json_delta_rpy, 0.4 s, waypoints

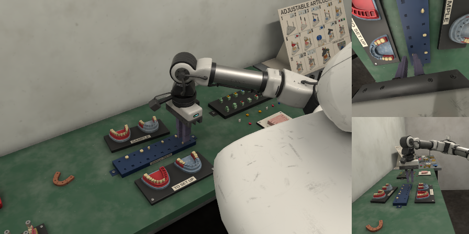R 691 52 53, -1 0 -100, 97 25 -1, 16. Base. Camera -19 338 689, 75 -28 -60, -36 -93 -1

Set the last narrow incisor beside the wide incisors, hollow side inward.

{"arm": {"position": {"x": 9.6, "y": -7.4, "z": -21.2}, "rotation": {"roll": 0.0, "pitch": -0.5, "yaw": -2.0}}}
